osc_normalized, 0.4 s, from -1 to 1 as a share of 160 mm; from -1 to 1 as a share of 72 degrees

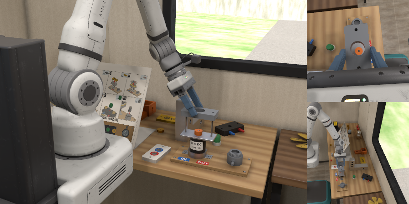R 398 -214 175, 2 -54 -84, -100 -4 0, 55. Base. Camera -619 -543 566, 85 40 -33, 43 -90 1

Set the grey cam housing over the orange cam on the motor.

[0.000, -0.004, -0.176, 0.000, 0.000, 0.000, 0.20, 0.000, 0.000, 0.000]
